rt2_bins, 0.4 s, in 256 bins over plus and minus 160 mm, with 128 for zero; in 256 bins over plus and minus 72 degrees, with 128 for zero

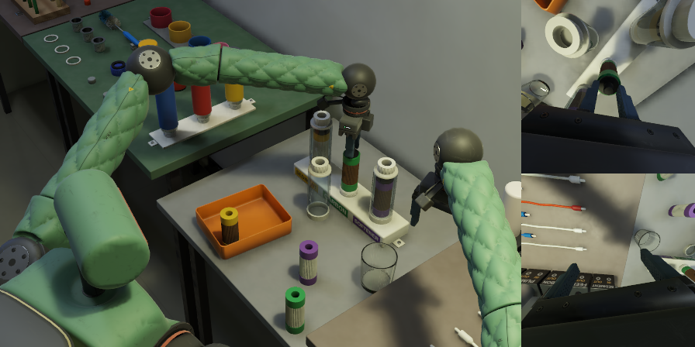R 591 -454 233, 0 0 -100, 0 100 0, 110. L 879 -87 95, 0 0 -100, 98 18 0, 32. Camera -467 -785 1292, 61 45 -65, 58 -81 -2

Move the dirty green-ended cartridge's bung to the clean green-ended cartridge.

0 128 128 128 128 128 128 0 128 128 128 128 128 128 239
